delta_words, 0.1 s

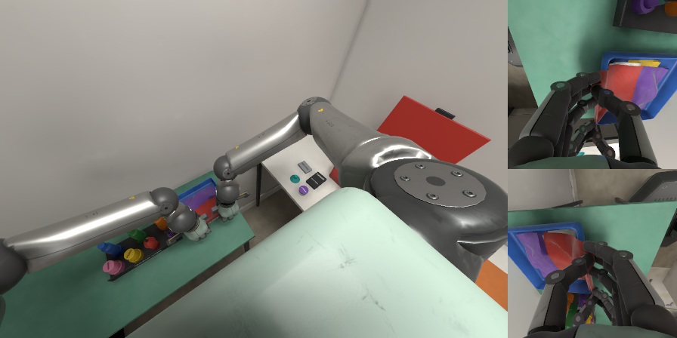R -118 728 288, -16 98 9, 55 16 -82, 0, tips 0 -7 145, 23 -4 144, 0 8 149, -23 -3 145. L -208 731 221, -2 98 18, -58 -15 80, 0, tips 0 8 145, 23 3 145, 0 -8 149, -23 4 145. Base. Camera 805, 0 82 57, 100 0 0

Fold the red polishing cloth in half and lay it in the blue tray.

R right 1 down 7 near 1 tipaway 1 tipleft 1t500511495i500500500m500489496r500499500 L right 1 down 7 near 1 tipaway 1 tipleft 1t500492497i500500500m500510496r500500500 B500500500
